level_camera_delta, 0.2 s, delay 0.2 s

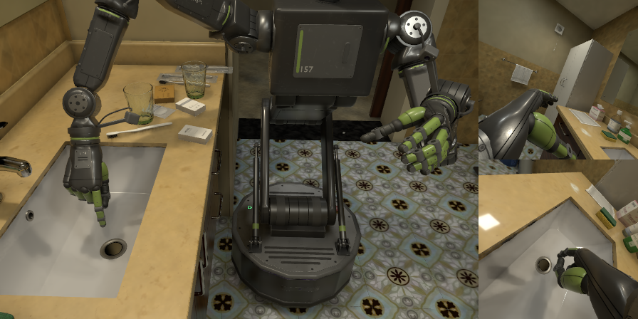R -310 580 615, -2 99 13, 7 13 -99, 0, tips 32 78 95, 29 110 121, 5 40 64, -10 37 59, -22 37 54. L 239 334 490, -90 31 -30, -16 41 90, 96, tips 15 12 123, 21 -106 124, 4 -106 125, -13 -107 122, -28 -104 102. Camera 1339, 0 60 80, 100 -1 0

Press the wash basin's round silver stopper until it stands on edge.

R510549505t500500500m500500500r500500500l500500501 L500500500500500500500
